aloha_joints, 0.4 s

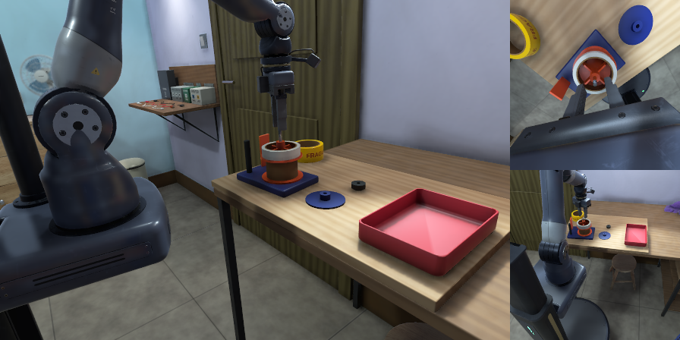R joints -8 28 92 0 61 -158, 478 58 975, 0 0 -100, -24 -97 0, 35. Torso joints 500. Base. Camera 118 -603 1134, 37 86 -34, 90 -42 -8
[-0.137, 0.488, 1.598, 0.000, 1.057, -2.759, 0.32, 0.500, 0.000, 0.000, 0.000]

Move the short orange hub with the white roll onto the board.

[-0.137, 0.563, 1.640, 0.003, 0.940, -2.760, 0.32, 0.500, 0.000, 0.000, 0.000]
